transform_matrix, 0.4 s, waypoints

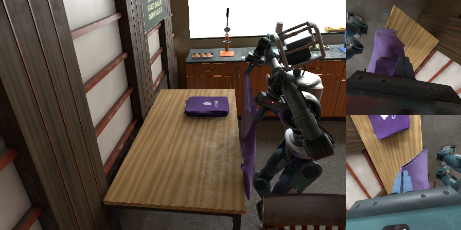R 250 -306 1212, 45 -1 -89, -89 -1 -45, 4. L 248 305 1209, 45 -1 -89, 86 26 43, 4. Base. Camera 406 1409 1811, 18 -87 -46, -98 -16 -7
right matrix: 0.008 -0.891 0.455 0.250 -1.000 -0.012 -0.006 -0.306 0.011 -0.455 -0.891 1.212; gripper: 0.004
left matrix: -0.230 0.863 0.451 0.248 0.965 0.260 -0.006 0.305 -0.122 0.434 -0.893 1.209; gripper: 0.004
base: 0.000 0.000 0.000

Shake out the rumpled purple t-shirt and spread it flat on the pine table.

right matrix: 0.008 -0.890 0.456 0.304 -1.000 -0.012 -0.006 -0.306 0.011 -0.456 -0.890 1.191
left matrix: -0.228 0.860 0.456 0.303 0.966 0.258 -0.004 0.305 -0.121 0.439 -0.890 1.188; gripper: 0.000
